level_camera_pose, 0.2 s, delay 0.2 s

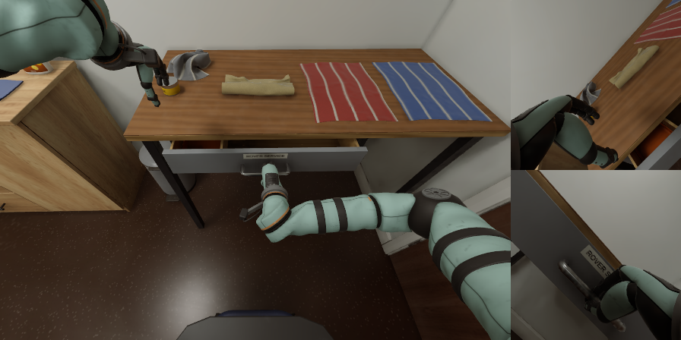R 36 500 349, 0 80 60, 0 -60 80, 0, tips 13 34 103, 18 42 105, 2 39 103. L -202 244 385, 0 100 9, 1 9 -100, 52, tips 13 -7 105, 18 -72 105, 3 -71 105. Base. Head 0 39. Camera 525, 0 81 59, 100 0 0
R509625337500580560500440580000t500500500i500500500m500500500 L449561346500600509501509400052t500500500i500500500m500500500 B500500500 E500500

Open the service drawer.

R509624327500582557500443582000t504526486i498480488m502495497 L449561346500600509501509400053
